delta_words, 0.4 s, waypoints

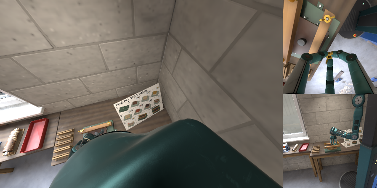R -315 761 68, 1 100 -4, 25 -4 -97, 12, tips 0 -15 152, 11 6 151, -13 8 152. Base. Camera 900, 0 83 55, 100 0 0

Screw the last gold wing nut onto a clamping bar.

R left 103 up 1 away 4 tipaway 1 ccw 31 tipleft 1 close 12t500521488i482488488m520484485 B500500500
